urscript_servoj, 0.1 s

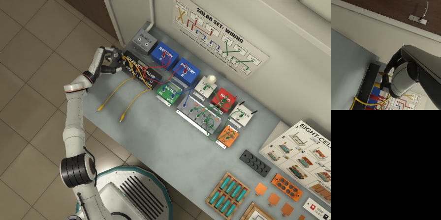R joints -61 51 78 95 -62 -111, 642 558 62, 81 -48 -34, 53 85 4, 0, tips 24 52 154, 26 77 156, 9 64 89, -15 61 79, -31 60 72. Torso joints 431. Base. Camera 441 90 1404, 12 11 -99, 72 -70 1
servoj([-1.0675, 0.8831, 1.3658, 1.6509, -1.0868, -1.9330])
rq_move(255)
set_thumb([0.024, 0.052, 0.154])
set_index([0.026, 0.077, 0.156])
set_middle([0.009, 0.064, 0.089])
set_ring([-0.015, 0.061, 0.079])
set_little([-0.031, 0.060, 0.072])
set_torso([0.431])
set_base([0.000, 0.000, 0.0000])

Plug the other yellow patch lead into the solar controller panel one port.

servoj([-1.0671, 0.8854, 1.3654, 1.6496, -1.0863, -1.9316])
rq_move(254)
set_thumb([0.026, 0.061, 0.150])
set_index([0.028, 0.069, 0.152])
set_middle([0.009, 0.064, 0.088])
set_ring([-0.015, 0.062, 0.078])
set_little([-0.031, 0.059, 0.071])
set_base([0.000, 0.000, 0.0001])
